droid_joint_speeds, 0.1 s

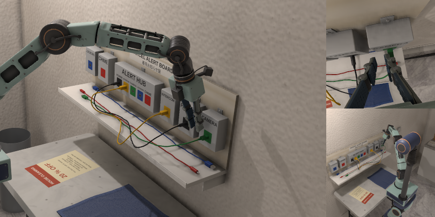R joints 35 42 -7 56 19 67 -48, 611 -384 155, 36 0 -93, 6 -100 2, 22. Torso joints 408. Base. Camera -378 -1409 835, 58 70 -41, 79 -61 7

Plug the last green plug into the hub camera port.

[-0.23, -0.41, 0.15, 0.67, -0.11, -0.20, -0.30, 0.84, 0.000, 0.000, 0.000, 0.00]
